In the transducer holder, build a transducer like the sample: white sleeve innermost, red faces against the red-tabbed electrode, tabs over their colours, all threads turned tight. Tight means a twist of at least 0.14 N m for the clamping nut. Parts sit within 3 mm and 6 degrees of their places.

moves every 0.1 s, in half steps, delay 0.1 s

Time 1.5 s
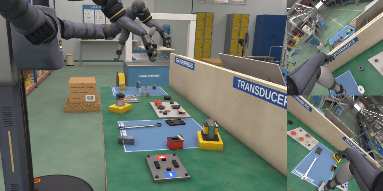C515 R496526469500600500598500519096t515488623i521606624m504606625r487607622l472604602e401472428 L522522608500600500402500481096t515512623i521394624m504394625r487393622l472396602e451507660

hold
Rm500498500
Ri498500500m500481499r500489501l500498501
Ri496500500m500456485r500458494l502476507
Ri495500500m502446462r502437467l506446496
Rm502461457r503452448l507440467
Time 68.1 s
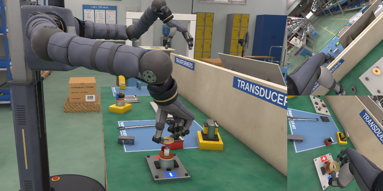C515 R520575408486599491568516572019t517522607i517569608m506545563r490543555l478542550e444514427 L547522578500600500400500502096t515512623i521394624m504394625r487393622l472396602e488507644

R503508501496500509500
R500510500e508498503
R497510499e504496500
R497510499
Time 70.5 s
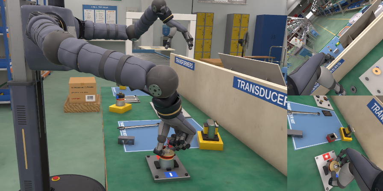C515 R521583408483598489567519571019t517523607i518568607m506545563r490543555l478542550e447516429 L547522578500600500400500502096t515512623i521394624m504394625r487393622l472396602e488507644

hold
hold
hold
R500500500
hold
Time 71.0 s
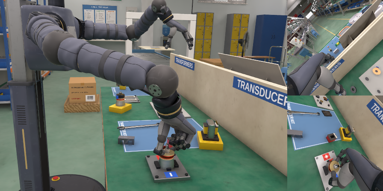C515 R521583408483598489568519571019t517523607i518569608m506545563r490543555l478542550e447516429 L547522578500600500400500502096t515512623i521394624m504394625r487393622l472396602e488507644

hold
hold
Ri500494499
R500504500t500503499i500497500
R497508499499500503500t500499500i501500500
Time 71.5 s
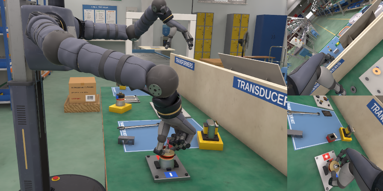C515 R521583408483598489567519571019t517523607i517569608m506545563r490543555l478542550e447516429 L547522578500600500400500502096t515512623i521394624m504394625r487393622l472396602e488507644

Rt500498500i500502500
Rt500497500i500504501
R499506498498498501500t499496500i499505501
Rt499495499i498510501m500499504r500499502l500499501
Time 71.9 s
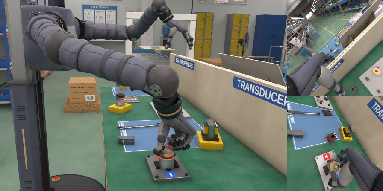C515 R520583408482598489567520571022t517520608i518569606m506545563r490543555l478542550e448517430 L547522578500600500400500502096t515512623i521394624m504394625r487393622l472396602e488507644

Rt500498499i498510501m500500506r500498506l501498505
Ri498508501m500500506r500498504l500498504
Ri500501500m500500506r500498506l501499506
Ri500498500m500499505r500499505
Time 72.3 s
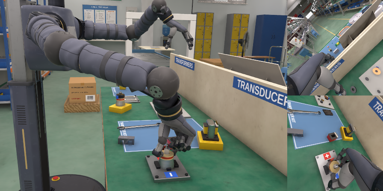C515 R520584407482598488567521572030t516517607i516580608m506544570r490541560l478540555e448517430 L547522578500600500400500502096t515512623i521394624m504394625r487393622l472396602e488507644

Rr500499505l501500504
Rr500500502
R500488500m500500501r500500501
R500472500
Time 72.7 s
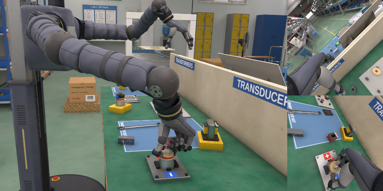C515 R520584408482598488567521572029t517517607i516577608m506543574r490540566l479539559e448516430 L547522578500600500400500502096t515512623i521394624m504394625r487393622l472396602e488507644

R503454519
R507442544501498497500
R511456578503496496500
R516484606503494496500
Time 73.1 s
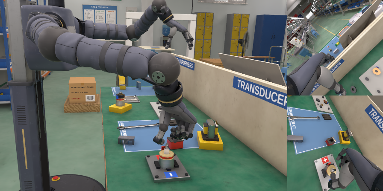C515 R522574414484598489566519572029t517517607i516577608m506543574r490540566l479539559e442512426 L547522578500600500400500502096t515512623i521394624m504394625r487393622l472396602e488507644

R520504622504492495500
R520512627504492495500e503502501
R520512627504492495500e512500505
R520510627504492495500e523504511
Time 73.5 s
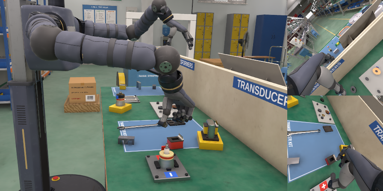C515 R526575441487599490562516577029t517517607i516577608m506543574r490540566l479539559e442513426 L547522578500600500400500502096t515512623i521394624m504394625r487393622l472396602e488507644

R520510627504492495500e532508515
R522510626504492495500
R521510624504492495500
R521512624504492495500
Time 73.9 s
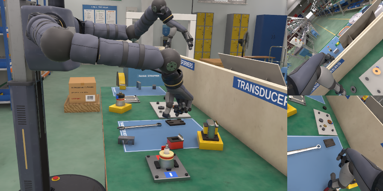C515 R531577470491599492558512581029t517517607i516577608m506543574r490540566l479539559e450515431 L547522578500600500400500502096t515512623i521394624m504394625r487393622l472396602e488507644

R519512625504492495500
R520510627504492495500e552512541
R522510626504492495500e556510548
R521510624504492495500e557514554
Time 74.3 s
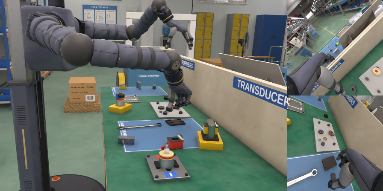C515 R536579498494600494553508585029t517517607i516577608m506543574r490540566l479539559e462518440 L547522578500600500400500502096t515512623i521394624m504394625r487393622l472396602e488507644

R519512625504492495500e555516559
R521512624506492495500e557516567
R520510618504492495500e551514568
R518508610504494495500e544514568
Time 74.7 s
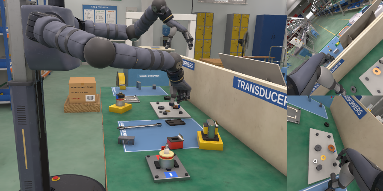C515 R540582526498600498548503588029t517517607i516577608m506543574r490540566l479539559e475522455 L547522578500600500400500502096t515512623i521394624m504394625r487393622l472396602e488507644

R514506585504496495500e533510555
R508504554503496496500
R503500528
hold
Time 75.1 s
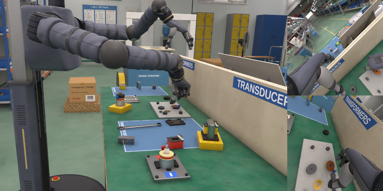C515 R543583542500600500544500590029t517517607i516577608m506543574r490540566l479539559e480523464 L547522578500600500400500502096t515512623i521394624m504394625r487393622l472396602e488507644

hold
hold
R500500500
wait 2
R499506498
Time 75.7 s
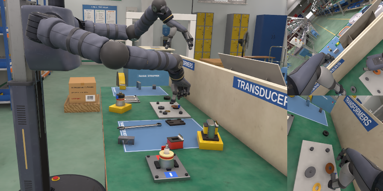C515 R543583543500600500544500590029t517517607i516577608m506543574r490540566l479539559e480523464 L547522578500600500400500502096t515512623i521394624m504394625r487393622l472396602e488507644

R497514499
R497524499
R496528500
R497524499
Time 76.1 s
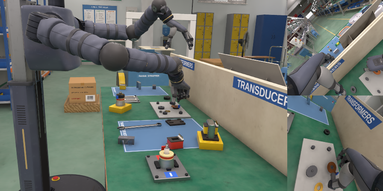C515 R543588542500600500544500590029t517517607i516577608m506543574r490540566l479539559e479526464 L547522578500600500400500502096t515512623i521394624m504394625r487393622l472396602e488507644

R500518500
R500510500
hold
hold
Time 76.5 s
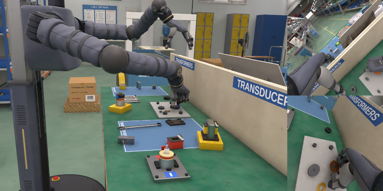C515 R543591542500600500544500590029t517517607i516577608m506543574r490540566l479539559e479527465 L547522578500600500400500502096t515512623i521394624m504394625r487393622l472396602e488507644

Rt500504500i500496500
Rt500505500i501495500
Rt500505500i500495500
Ri500495500
Ri501495500
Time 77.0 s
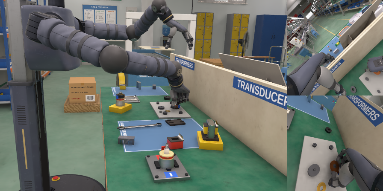C515 R543590542500600500544500590020t516522607i517571608m506543574r490540566l479539559e479527465 L547522578500600500400500502096t515512623i521394624m504394625r487393622l472396602e488507644

Rt500497500i500499500
Rt500500499i500498499m500500499r500500499l500500499
Rt500501499i500498499m500500497r500500497l500500498
Rt501504499i501496499l500500497
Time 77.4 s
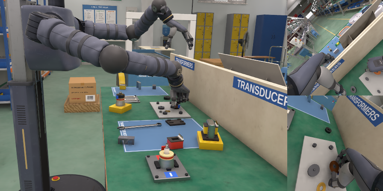C515 R543590542500600500544500590020t516521606i517569607m506543573r490540565l479540558e479527465 L547522578500600500400500502096t515512623i521394624m504394625r487393622l472396602e488507644

Rm500500497r500500497
Rm500500497r500500497l501500498
R498494501t500503499i500496499m500500497l501501498
R498486501m500500497r500501498l500501498
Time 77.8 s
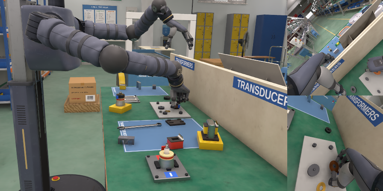C515 R543590542500600500545500590019t517522607i517570608m506544569r490540561l479540555e479527464 L547522578500600500400500502096t515512623i521394624m504394625r487393622l472396602e488507644

R499476498i501495498
R497468486r500501499
R491468451500502500500t500503499i501494498m500501499r500501499l500500499
R486472415500506500500e464478433
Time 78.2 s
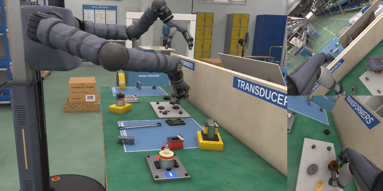C515 R542584538500600500545500589019t517523607i517570608m506544567r490541560l478541554e477524460 L547522578500600500400500502096t515512623i521394624m504394625r487393622l472396602e488507644

R483478392500508500500t500505498i501493497m500501498r500501498l500501498e452478424
R482484381500506500500e444486425
R480488378499506498500m500500497r500501498l500501498e439488430
R479488380499506498500e435486434
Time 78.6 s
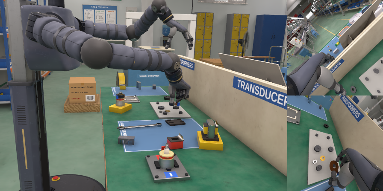C515 R538580512502600500550500587020t517523607i517569608m506545564r490542557l478542552e465520443 L547522578500600500400500502096t515512623i521394624m504394625r487393622l472396602e488507644

R479488380500506500500e435490443
R481488379500506500500e433488449
R480490378499508498500e437486456
R481490379499508498500e440482461
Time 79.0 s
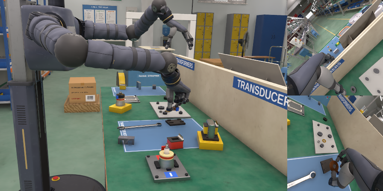C515 R533577485503600499554499584019t517523607i517569608m506545563r490543557l478542551e450517431 L547522578500600500400500502096t515512623i521394624m504394625r487393622l472396602e488507644

R479490380500506500500
R479488380498506501500
R481488379497508499500
R481490379499508498500
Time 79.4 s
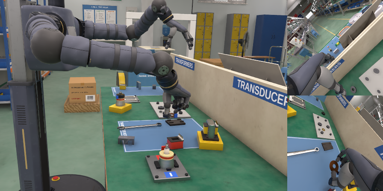C515 R529575458504600499559499581019t517523607i517569608m506545563r490543557l478542551e439515425 L547522578500600500400500502096t515512623i521394624m504394625r487393622l472396602e488507644

R481488379499506498500
R479488380500506500500
R479490380500508500500
R481492379497508499500e496494497
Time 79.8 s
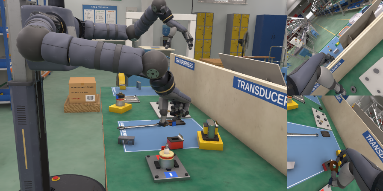C515 R524572431505600499563498577019t517523607i517569608m506545563r490543557l478542551e433513423 L547522578500600500400500502096t515512623i521394624m504394625r487393622l472396602e488507644

R482494386497506499500e505494502
R483498401499506498500e511500503
R489510434
R495516464498502501500
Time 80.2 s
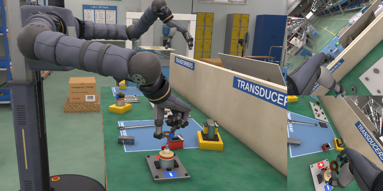C515 R521573410506600498566497575019t517523607i517569608m506545563r490543557l478542551e435513424 L547522578500600500400500502096t515512623i521394624m504394625r487393622l472396602e488507644

R498512487
hold
hold
R500498500
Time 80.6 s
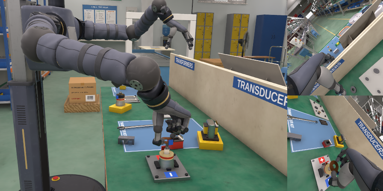C515 R521574408505600497567498575019t517523607i517569608m506545563r490543557l478542551e436514424 L547522578500600500400500502096t515512623i521394624m504394625r487393622l472396602e488507644

hold
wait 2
R502502499497500499500
R504504498495502498500
R504506498
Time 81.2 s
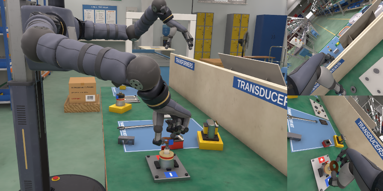C515 R521574408506600496567499574019t517523607i517569608m506545563r490543557l478542551e436514424 L547522578500600500400500502096t515512623i521394624m504394625r487393622l472396602e488507644

R501508497
R499510498
R500510500
R501510502
